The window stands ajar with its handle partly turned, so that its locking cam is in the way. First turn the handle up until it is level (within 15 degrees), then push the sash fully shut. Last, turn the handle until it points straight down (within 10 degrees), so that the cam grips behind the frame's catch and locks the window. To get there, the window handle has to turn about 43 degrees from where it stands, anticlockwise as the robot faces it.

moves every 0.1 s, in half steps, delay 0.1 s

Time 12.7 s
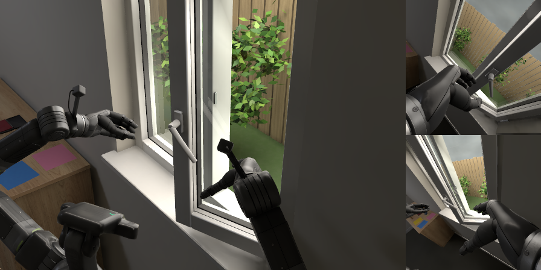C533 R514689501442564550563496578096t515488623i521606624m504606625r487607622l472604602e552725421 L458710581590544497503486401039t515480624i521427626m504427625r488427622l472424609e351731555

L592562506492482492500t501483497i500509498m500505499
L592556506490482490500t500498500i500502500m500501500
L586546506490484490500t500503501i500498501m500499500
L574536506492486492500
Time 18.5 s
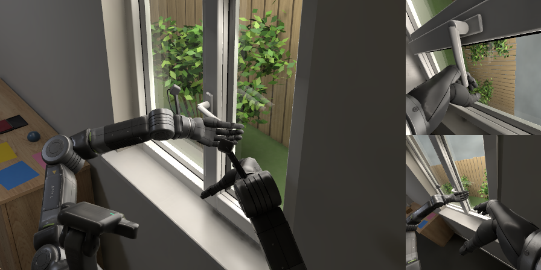C533 R514689501442564550563496578096t515488623i521606624m504606625r487607622l472604602e552725421 L530715595597492479479435427014t515467625i521439625m504439625r487438622l473436610e406731586

hold
L508488500508506508500
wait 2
L496490512508504508500
L486490524
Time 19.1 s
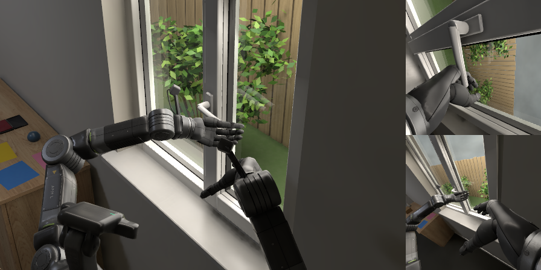C533 R514689501442564550563496578096t515488623i521606624m504606625r487607622l472604602e552725421 L530714595597491479478435427013t515467625i521439625m504439625r488438622l473436610e406731586

L472492532508502510500
L460494536i501501500
R494498502 L462502536
L470514534
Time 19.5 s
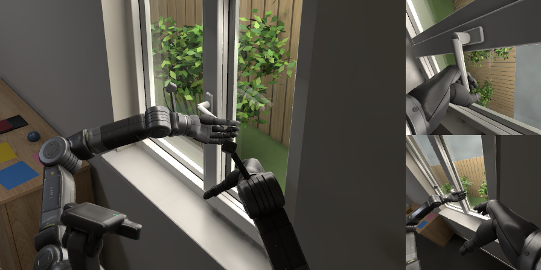C533 R516689501442564550563496578096t515488623i521606624m504606625r487607622l472604602e552725421 L526714599598492480479436426013t515467625i521440625m504439625r488438622l473436610e402733586

L484532524508504510500e488500498
L498552514510502514500i500500499e492498498
L504560510512502516500i499499500
R504500498 L500570516514500518500t495494498
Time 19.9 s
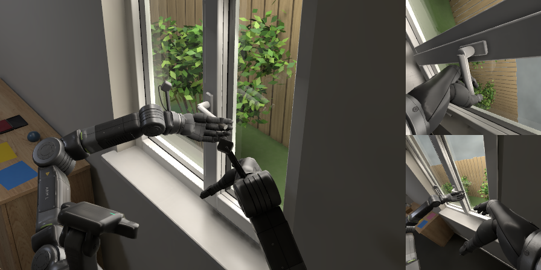C533 R514689500442564550563496578096t515488623i521606624m504606625r487607622l472604602e552725421 L523717603597496478480440423020t522475626i522441625m504439625r488438622l473436610e399733586

L494578524518500522500t491489497
L488586532524498526500t484484497i500499500
L478584538526498528500t479478496
L470580544528498528500t480475496
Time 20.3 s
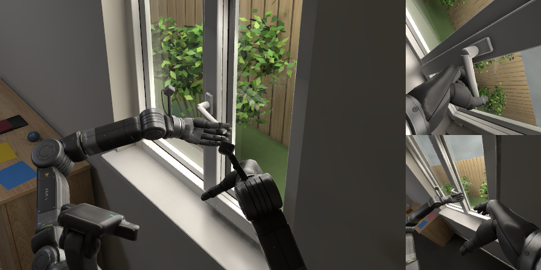C533 R515689499442564551563496578096t515488623i521606624m504606625r487607622l472604602e552725421 L521725605597510478486450415029t531483625i521439625m504439625r488438622l473436610e398734586

L460576552528496530500t479472495
R496498510 L452572558528494530500t479470493
L444562566528492530500t480469492
R492496512 L438552572528492528500t482468490
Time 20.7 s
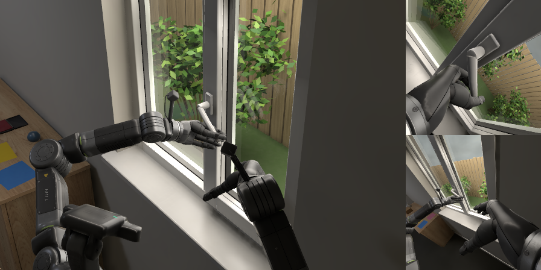C533 R516689499442564551563496578096t515488623i521606624m504606625r487607622l472604602e552725421 L517733610594531484495467406025t521478626i521439625m504439625r488438622l473436610e396734585

L434540574528492528500t485467489e474518500
L430530572528494526500t489466489
L434520568524494522500t499479494i500503499m500502499r500505500l500505500
L440510560518494518500t504476492i500506498m500505498l500506500
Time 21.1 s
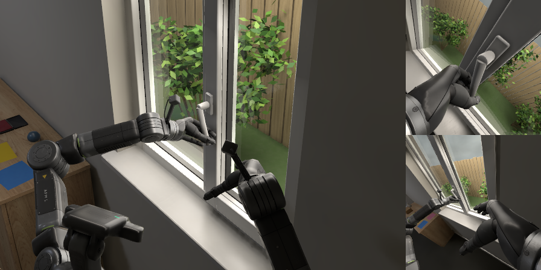C533 R516689500442564550563496578096t515488623i521606624m504606625r487607622l472604602e552725422 L510739619586550496503487401019t512473625i521441625m504439625r488438622l473436610e393735585

L448502550514496514500t505473491i499509497m500505498
L454500542510498510500t502465489i499508497m500504498r500502500
R494498502 L464500534504498506500t501462488i500506498m500503499
L468500528500498502500t501464488i500502499
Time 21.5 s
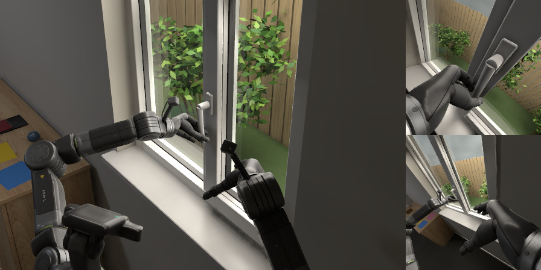C533 R516689500442564550563496578096t515488623i521606624m504606625r487607622l472604602e552725422 L505739624582558503505498400018t517480626i520450621m504444623r487443622l473442610e391735585

Lt500467489i500499500m500500501
Lt497488499i501487505m500493503r500495500l500494500
Lt497487498
L476500516t496489498i501485503m500489502r500491499l500490500
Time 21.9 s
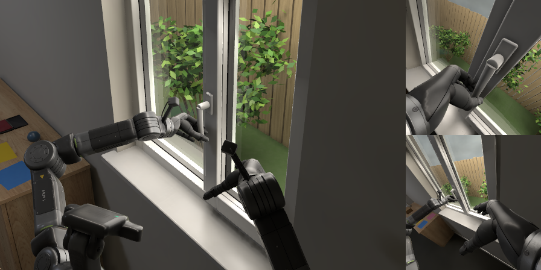C533 R516689500442564550563496578096t515488623i521606624m504606625r487607622l472604602e552725422 L505739625581558504505500400025t517483626i521444624m504442625r487441622l473439610e391735585

L492506494500498502500t496485496i500489500m500490500r500491500l500490500
L500508478t496477496i500496500m500496500r500495500l500496500
L502502472500500504500t496483496i500494500m500494500r500493500l500494500
L486490474t496487496i500497500m500496500l500496500
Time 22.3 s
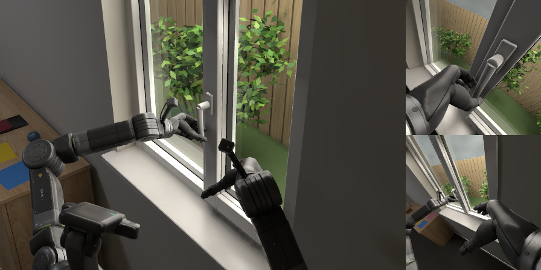C533 R515689501442564550563496578096t515488623i521606624m504606625r487607622l472604602e552725421 L504739623581558505506501400029t516476625i521432626m504432625r487433622l473430610e391734584

L464476484t497498498i500491500m500491500r500491500l500491500
L438462490t498498498i500497500m500498500r500497500l500497500
L422450494t500509501i500494500m500494500r500494500l500494499
L414442492t502519502i500491500m500490500r500490500l500491500
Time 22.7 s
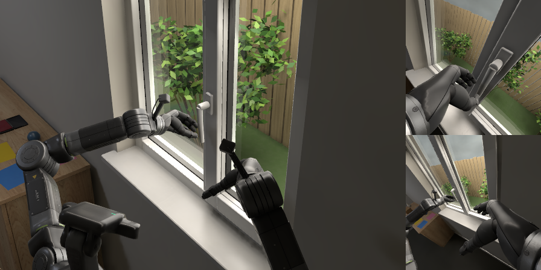C533 R515689501442564550563496578096t515488623i521606624m504606625r487607622l472604602e552725421 L496733620581559505506500400030t512470622i521425626m504426625r487425622l473423610e387734583

L412438492t502524503i500485500m500485500r500485500l500488500e456522490
L422444492t502524501i500483500m500483500r500483500l500488498e466520492
L436452494t501521500i500483500m500483500r500486500l500488496
L460470494t501518498i499487499m500483499r500484500l500488495
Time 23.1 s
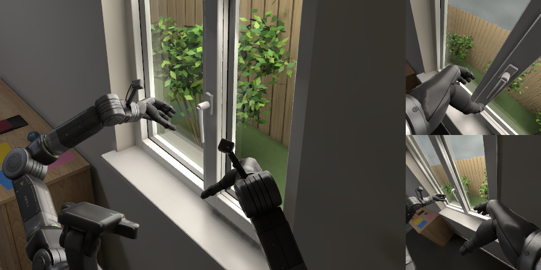C533 R514689501442564550563496578096t515488623i521606624m504606625r487607622l472604602e552725421 L480721619581559505506500400075t515498625i521407626m504407626r487407622l472408608e379738581

L482484496i499492499m500489500l500490495
Li500495499
hold
Lr500499500
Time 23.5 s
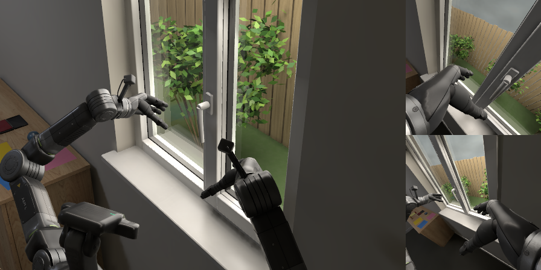C533 R514689501442564550563496578096t515488623i521606624m504606625r487607622l472604602e552725421 L476719619581559505506500400096t515512623i521395625m504394626r487394622l472397603e377739580

hold
hold
hold
L500498496
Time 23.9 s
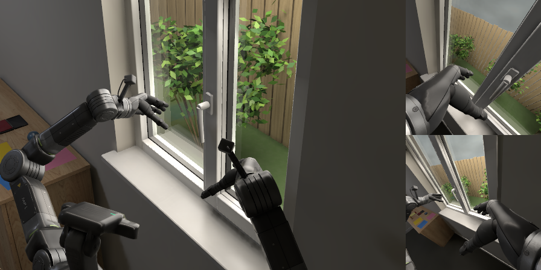C533 R515689501442564550563496578096t515488623i521606624m504606625r487607622l472604602e552725421 L476719619581559505506500400096t515512623i521396625m504394626r487393622l472396602e377739580

hold
hold
hold
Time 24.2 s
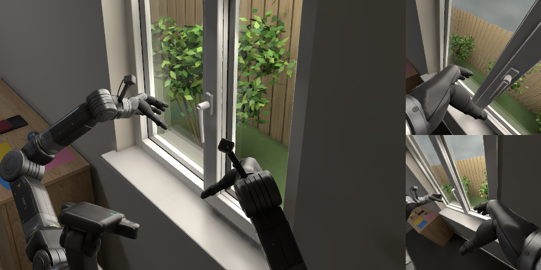C533 R515689501442564550563496578096t515488623i521606624m504606625r487607622l472604602e552725421 L476719618581559505506500400096t515512623i521396625m504394626r487393622l472396602e377739580

hold
hold
hold
hold
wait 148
done
